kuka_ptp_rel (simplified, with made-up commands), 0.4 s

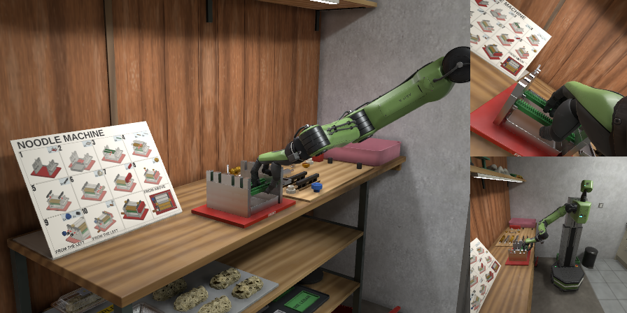R joints 2 55 92 -97 91, 389 -626 89, -4 -31 -95, -9 -95 31, 28, tips 15 25 125, 24 68 126, 6 68 126, -10 41 66. Torso joints 697. Base. Camera 1513 44 469, -81 -55 -22, -56 83 0

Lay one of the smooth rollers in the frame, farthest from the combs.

PTP_REL {A1 2.79, A2 2.74, A3 3.94, A4 -7.33, A5 -3.19}
